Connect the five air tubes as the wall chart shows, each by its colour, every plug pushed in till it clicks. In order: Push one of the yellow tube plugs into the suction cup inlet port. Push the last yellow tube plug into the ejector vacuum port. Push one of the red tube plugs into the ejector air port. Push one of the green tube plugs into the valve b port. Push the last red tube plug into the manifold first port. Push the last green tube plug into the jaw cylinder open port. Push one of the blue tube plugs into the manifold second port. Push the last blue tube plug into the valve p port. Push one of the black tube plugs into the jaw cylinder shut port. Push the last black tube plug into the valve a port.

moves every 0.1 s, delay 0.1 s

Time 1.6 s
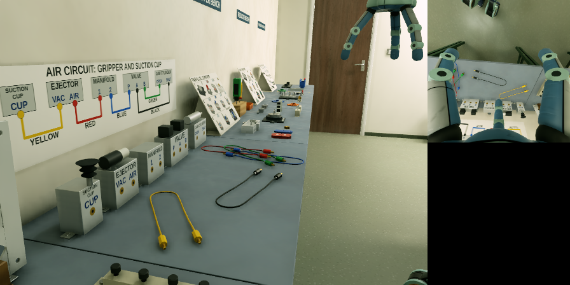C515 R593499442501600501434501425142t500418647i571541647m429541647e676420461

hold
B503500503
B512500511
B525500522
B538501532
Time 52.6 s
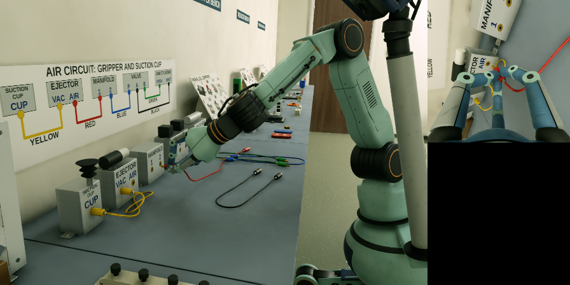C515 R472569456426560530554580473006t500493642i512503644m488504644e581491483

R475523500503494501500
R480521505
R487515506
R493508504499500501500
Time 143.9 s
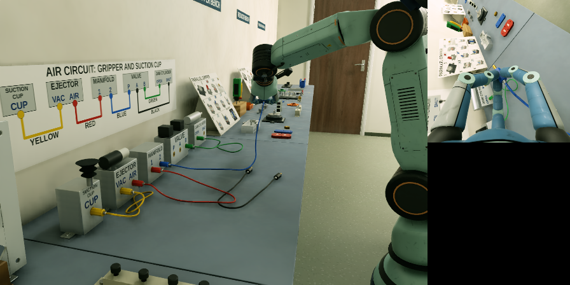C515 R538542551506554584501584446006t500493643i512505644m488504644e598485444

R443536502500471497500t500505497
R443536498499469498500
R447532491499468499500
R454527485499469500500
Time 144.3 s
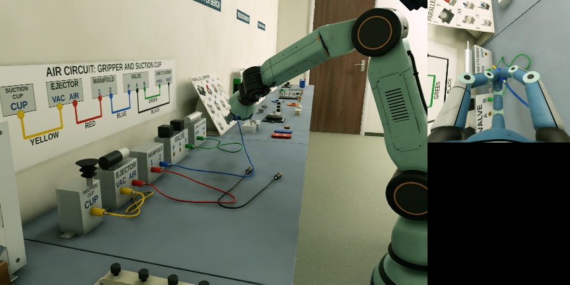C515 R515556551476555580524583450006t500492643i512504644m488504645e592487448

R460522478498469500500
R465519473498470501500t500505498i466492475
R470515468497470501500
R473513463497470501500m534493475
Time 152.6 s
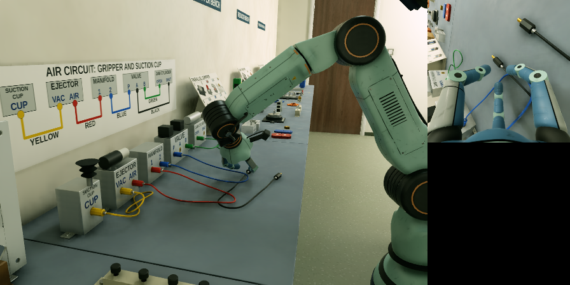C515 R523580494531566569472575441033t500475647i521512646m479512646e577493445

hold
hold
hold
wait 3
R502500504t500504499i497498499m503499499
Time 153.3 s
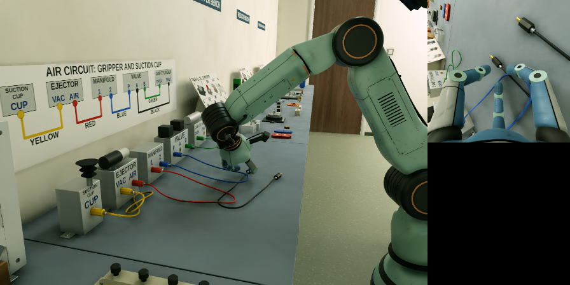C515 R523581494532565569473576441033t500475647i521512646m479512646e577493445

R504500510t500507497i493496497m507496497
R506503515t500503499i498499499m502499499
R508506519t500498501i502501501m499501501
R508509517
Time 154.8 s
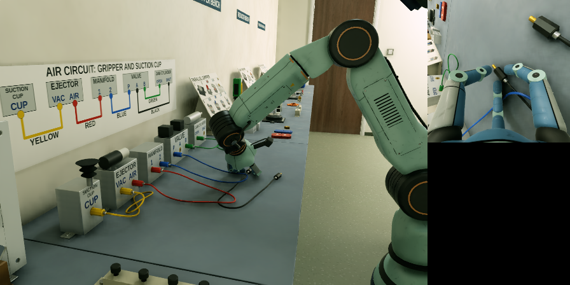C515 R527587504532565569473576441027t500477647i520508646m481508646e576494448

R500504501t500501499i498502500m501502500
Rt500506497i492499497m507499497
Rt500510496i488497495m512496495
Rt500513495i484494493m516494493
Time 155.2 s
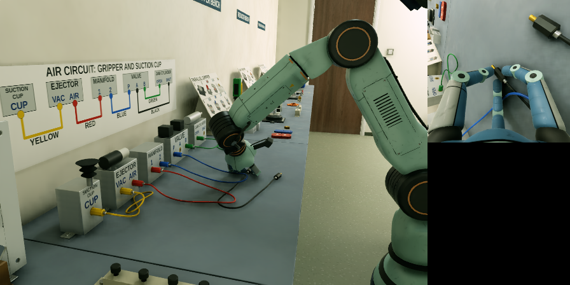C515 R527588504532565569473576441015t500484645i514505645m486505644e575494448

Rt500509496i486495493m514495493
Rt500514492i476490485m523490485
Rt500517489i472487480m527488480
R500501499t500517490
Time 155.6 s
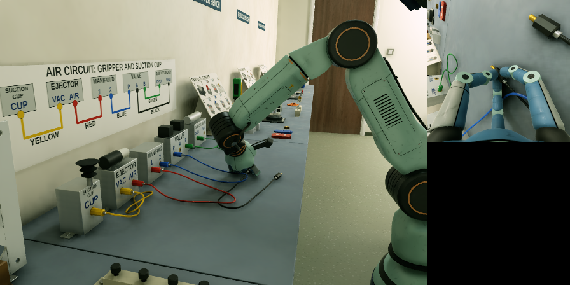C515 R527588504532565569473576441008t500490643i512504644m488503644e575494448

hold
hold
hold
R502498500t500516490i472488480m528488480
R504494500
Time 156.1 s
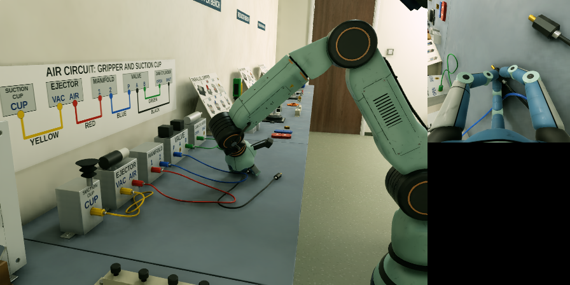C515 R527588504532565569473576441007t500491642i512503644m488503644e575494448

R509483500500500499500
R514473500500501497500
R518468503500500498500
R519467509500498500500
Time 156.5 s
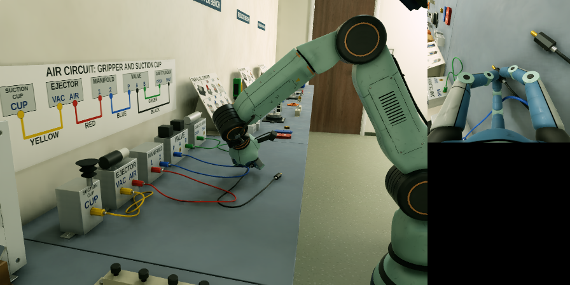C515 R531581504533565569474576441006t500493642i512503644m488503644e581491447

R519476518501495502500
R518488527501491503500
R515496535502487505500
R512499540503484506500
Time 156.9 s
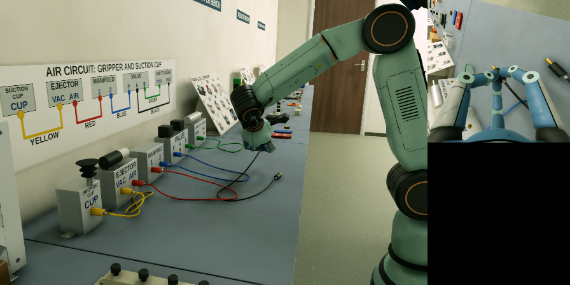C515 R539571512526565571477576439006t500493642i512503644m488503644e594486445

R508501542503483505500
R504501543503482504500
R500500543502482504500
R497500543502482503500
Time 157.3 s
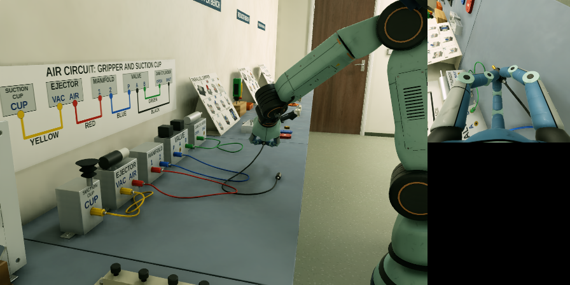C515 R542571533500564577489577437006t500493642i512503644m488503644e601484441

R492500542502481502500
R488499541502480502500
R486498541502479502500
R483497542502478501500
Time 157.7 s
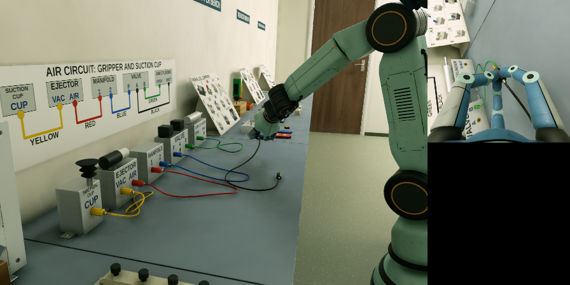C515 R539571549479562575502577437006t500493642i512503644m488503644e598485444

R481497542501477501500
R478496542501475501500
R477495542502474500500
R477496542503473500500
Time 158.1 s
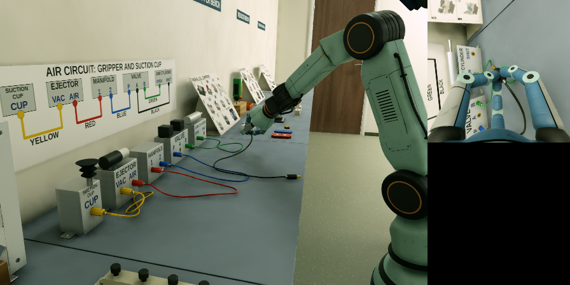C515 R530570566454561564523578442006t500493642i512503644m488503644e591489457

R477497542503472500500
R477498542504471500500
R478501539505472500500
R477506535506475499500i472487479m529488479
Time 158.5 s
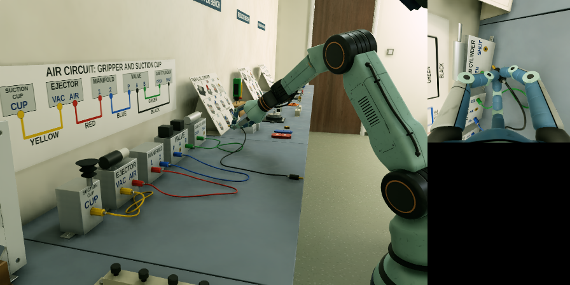C515 R519569584432560543545580460006t500493642i512503644m488503644e587499480

R475514527505481499500
R473519519504487500500
R475520513503493501500
R479520508502497501500
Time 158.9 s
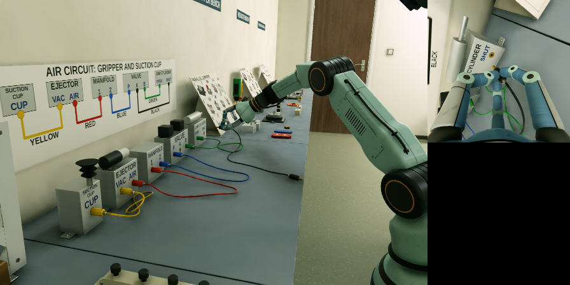C515 R509574595423559525556580480006t500493642i512503644m488503644e584516499

R487514503
R493507502
R497502501
hold
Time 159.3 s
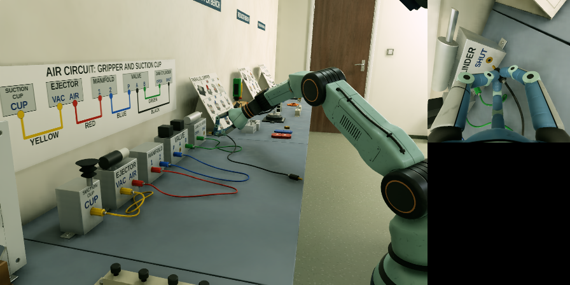C515 R502580598422558524556581483006t500493642i512503644m488503644e581523503

hold
hold
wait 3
R498500500500500501500
R495501501500501501500
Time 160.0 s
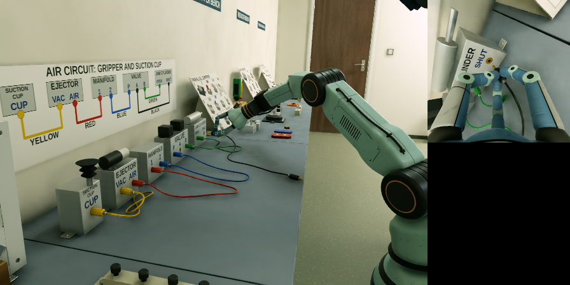C515 R502580598422558524556581483006t500493642i512503644m488503644e581523503

R493501502500501501500
R493501501501501501500
R495501501501501501500
R495500501
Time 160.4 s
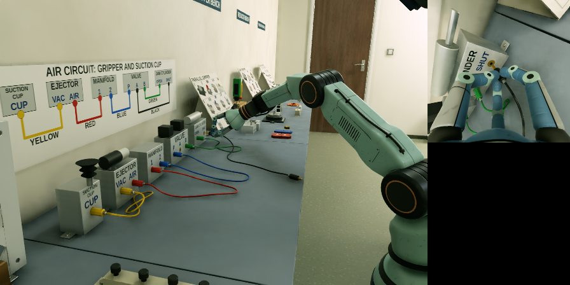C515 R499580598422557526554582483006t500493642i512503644m488503644e579524504

R495500502
R495500502
R495500502
R495500501
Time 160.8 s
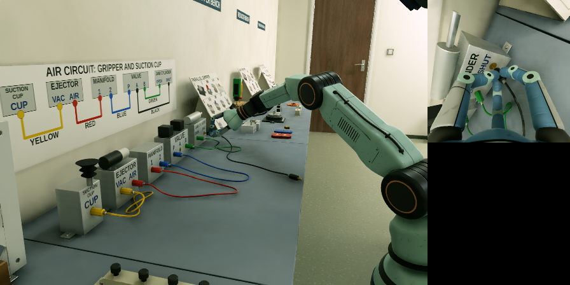C515 R497580599422556526554583483006t500493642i512503644m488503644e579525504

R494500501
R492500502
R490501503
R490501503
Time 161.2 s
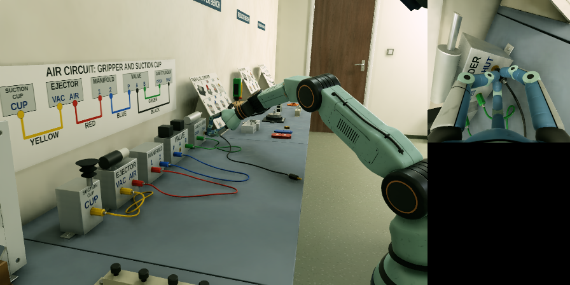C515 R495580600422557526554582483005t500494641i512504644m488504644e578527505

R491501502
R492502502t500512493i471486478m529486478
hold
hold
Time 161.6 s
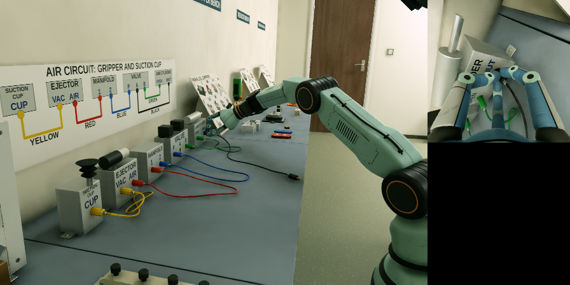C515 R494580600422557526554582483005t500494641i512504644m488504644e577529506

R497501500
R500501500
R501501499
R502501499
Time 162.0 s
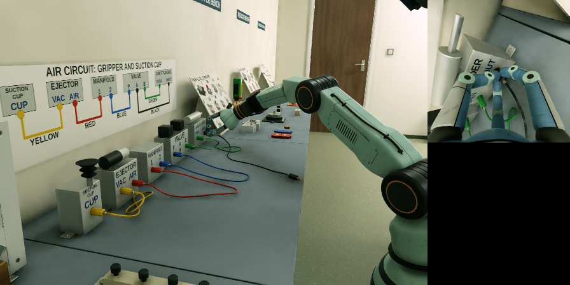C515 R494580600422556526554583483005t500494642i512503644m488503644e578528505

hold
hold
Rt500514491i470488478m529488478
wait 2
Rt500507496i484494491m516494491
Rt500499500i499500500m501500500
Rt500498500i502501500m498501500
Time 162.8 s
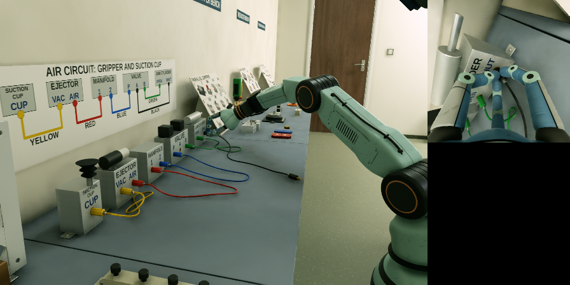C515 R494580600422556526554583483006t500493642i513503645m487503645e578528505

Rt500498500
Ri501501499
hold
R501500500t500491502i505505501m494506501
Rt500486503i505506501m492509501
R504495499t500487503i505506501m494507501
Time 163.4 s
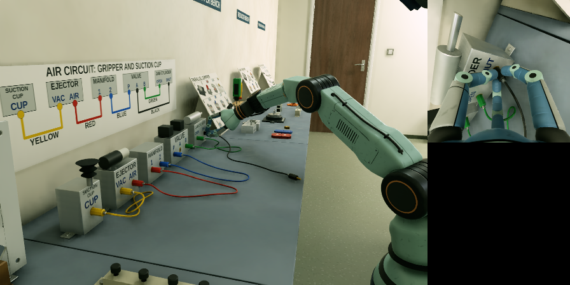C515 R495580600422556526554583483015t500488643i516505645m484505645e578527505

R509489497t500494502i503504501m498503501
R515484494500499499500m500501501
R519482490501497498500
R521483484503493495500
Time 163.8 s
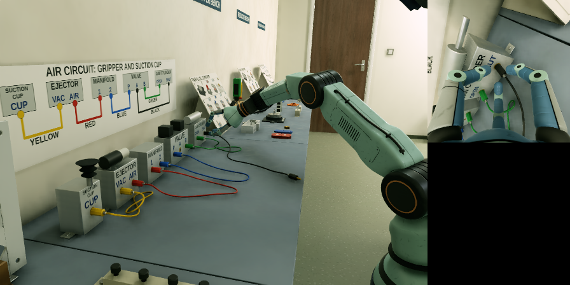C515 R499576598422557525554582483032t500476646i521511646m479512646e580523503

R519490477506487492500
R519496469509480488500
R521499461511474485500
R522499457511471484500
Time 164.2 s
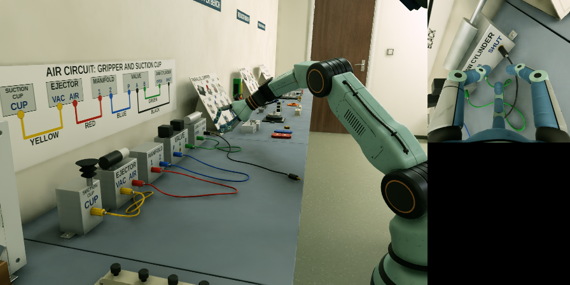C515 R509571586426565514567574507032t500476647i521512646m479512646e584512495

R523500455511468484500
R523501454509467485500
R524500453508465485500
R523500453507464486500
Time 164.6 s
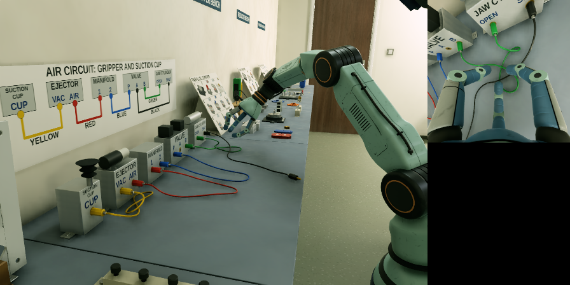C515 R518572568437578496569557545032t500476647i521512646m479512646e585506489

R522501454504464488500
R522501454502463488500
R523501454500463489500
R522501454498462489500
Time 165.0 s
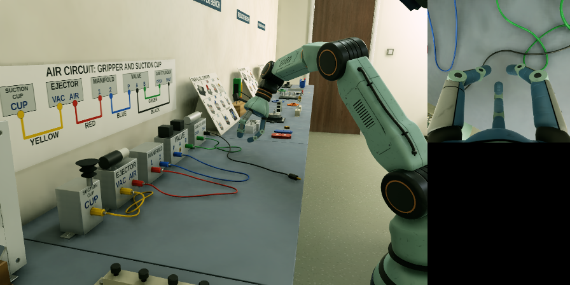C515 R529572547461589475543541580032t500476647i521512646m479512646e585502483

R522501453496462489500
R522501454492462490500
R522501454489462490500
R521502454486462490500
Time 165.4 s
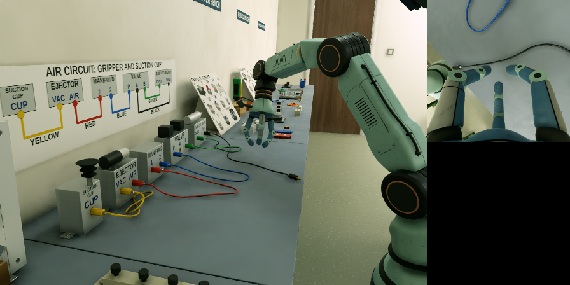C515 R541572523498589455494545589032t500476647i521512646m479512646e582499476

R520502455484464490500
R518504461484469491500
R514508470486476492500
R509512481489484494500
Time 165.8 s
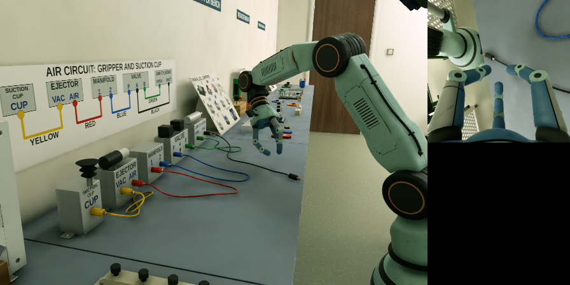C515 R550573507530578445464563569032t500476647i521512646m479512646e579500473

R504517490494491496500
R501516496497496498500
R500510499
R500505500
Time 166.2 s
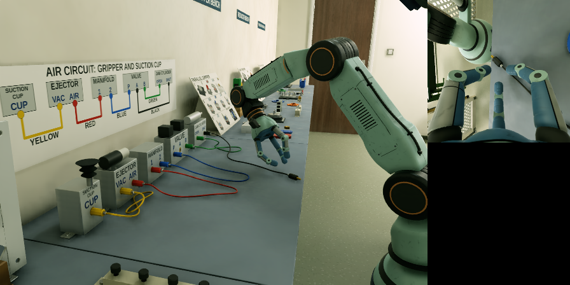C515 R553579501544569443458572555032t500476647i521512646m479512646e575502474

hold
R500501500
hold
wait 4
R503500496t500502499i497499499m503498499
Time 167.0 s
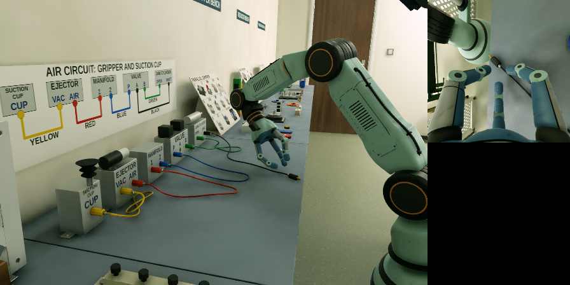C515 R553580501544569443458572555032t500476647i521512646m479512646e575502474

R506501491t500506498i493497497m507496497
R510503487500499500500t500502500i498499500m502499500
R513505484t500503499i496498499m504498499
R512509486500499500500t500497501i503502502m497502502
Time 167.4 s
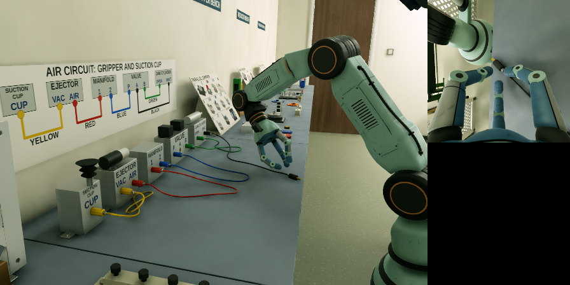C515 R555581498544569443457572555023t500480645i517510645m483510645e576500471

R509512489
R504512494
R501510498
R500508500
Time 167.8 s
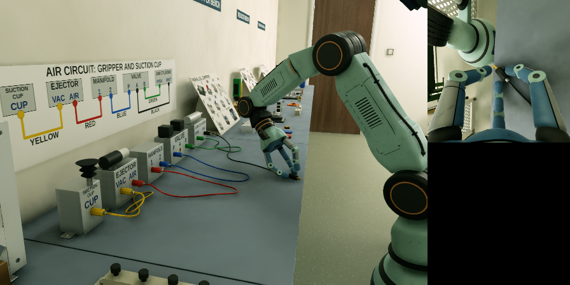C515 R559586493545569443457572554029t500477646i519511647m481511647e577499469

hold
R501503500m499504501
R501503500i501504501m498505501
Ri501505501m498506501
Ri501506502m498507502
Rt500504501i497503502m502503502
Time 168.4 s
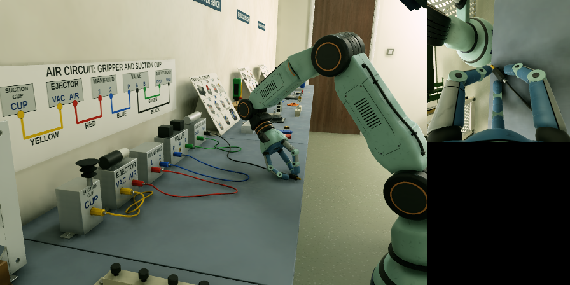C515 R559587493545569444457572554027t500477646i520508645m481508645e577499469

Rt500504500i497502501m503502501
Rt500505500i496501501m503501501
Rt500505498i493499498m506500498
Rt500509496i488496495m512496495
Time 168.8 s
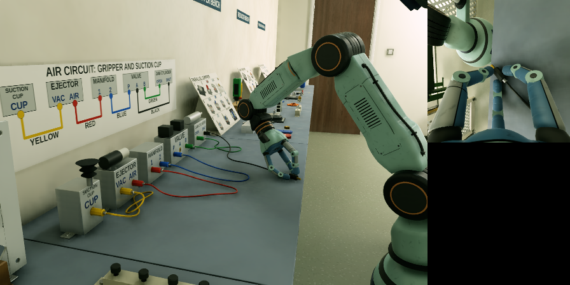C515 R559587493545569444457572554019t500482646i516506646m484506645e577499469

R500502500t500511495i486495493m514495494
Rt500497502i502504502m498504503
Rt500498501i495501499m504501499
Rt500508496i483494491m515495491
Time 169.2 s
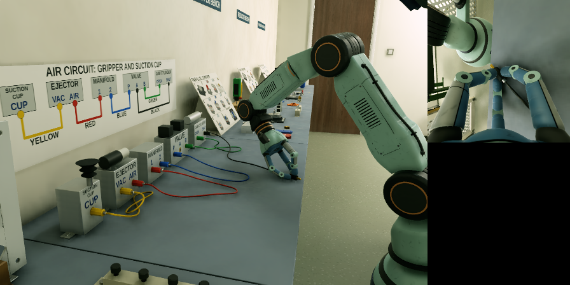C515 R559587493545569444457572554013t500486645i514505645m487505645e577499470

Rt500519489i474488482m525489482
Ri473488481m526488482
Rt500517490i473488480m526489481
Rm527489481
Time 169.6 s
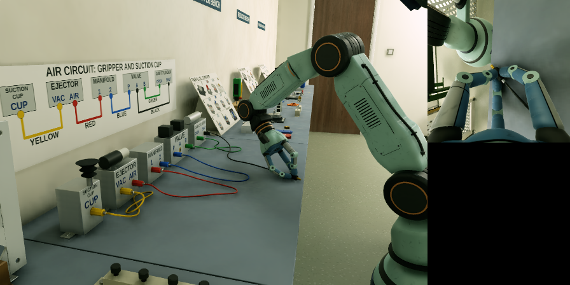C515 R560587493545569443457572554008t500490643i512503644m488503644e577499470

Rm527490481
Ri472489480
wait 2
R499498500i471489479m528490480
R499492501
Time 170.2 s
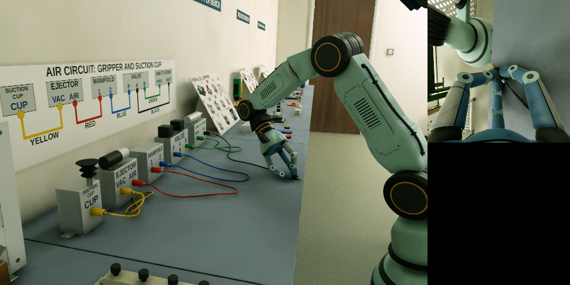C515 R559587493545569443457572554007t500490643i512503644m488503644e577499470

R499480502
R498468503501499501500i470489478m528489479
R495462503503495503500
R492464504506491505500
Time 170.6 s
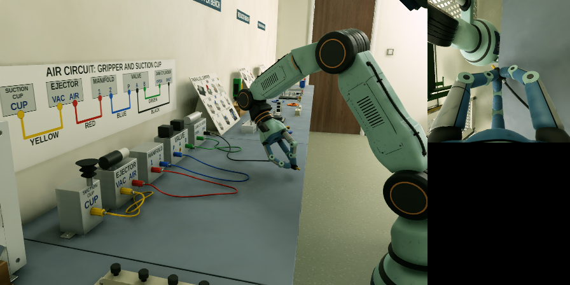C515 R559577494545571445455571554006t500492642i512503644m488503644e579497467

R488474505511484508500
R485485507515476512500
R481493507517468514500t500513492i470489477m529490479
R479497508518463514500
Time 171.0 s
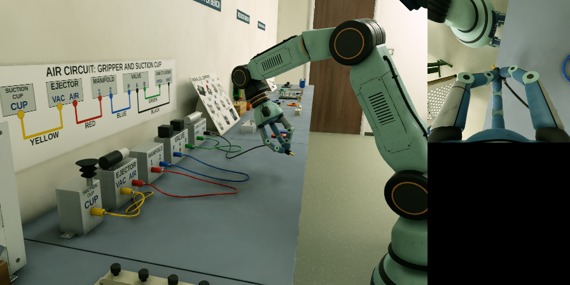C515 R553568498545585473430553549006t500492642i512504644m488503644e584492458

R478499509518461513500
R479500509516461511500
R479500509515461509500i469490477m530490479
R479500509515461507500
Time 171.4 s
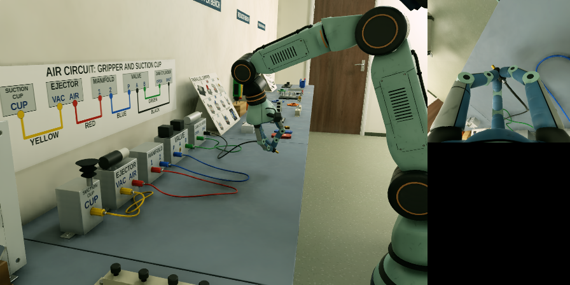C515 R543568503531593519405530508006t500492642i512504644m488504644e593486447

R479500510514461505500
R479500510514461503500t500511493m530490478
R480501511514462501500i469490476m531490477
R480501511514463500500
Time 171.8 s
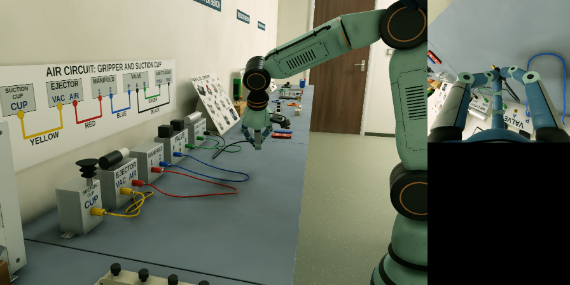C515 R533567508505587549413528459006t500493642i512504644m488504644e602484442

R479501511514464498500
R480501511515466497500t500510494i468490476
R480501512515467496500
R480501512514467495500
